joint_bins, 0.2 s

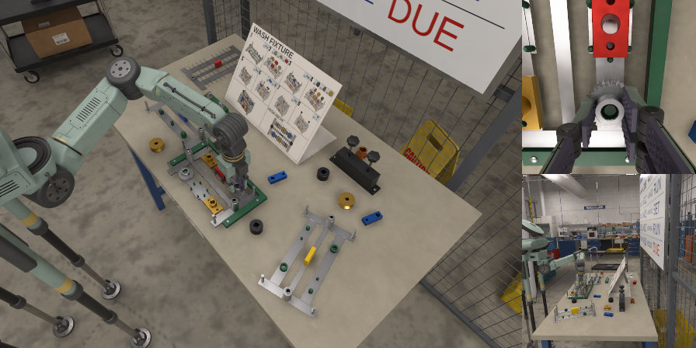R joints -22 106 89 101 -106 -88 12, 664 -250 42, 0 0 -100, 100 -1 0, 26. Torso joints 610. Base. Camera 325 -774 958, 37 45 -81, 76 -64 0

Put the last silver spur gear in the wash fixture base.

128 128 128 128 128 128 128 110 128 128 128 128
